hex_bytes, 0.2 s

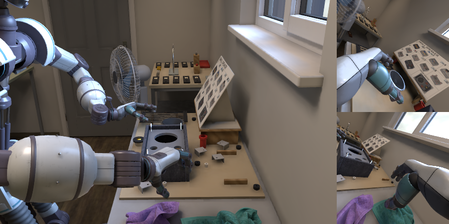R 6 552 836, 31 89 34, 60 -46 65, 81, tips 21 7 153, 34 109 155, 9 108 155. L -115 611 1532, 94 23 -24, -25 2 -97, 119, tips 21 11 153, 34 -130 153, 9 -128 154. Base. Camera 1588, -1 37 93, 100 3 0

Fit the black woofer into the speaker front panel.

8008008008008008005218008008008008008008008008007F87E980B7CA7DD84E01E7FC7ED80480181880680081D7FE800800800
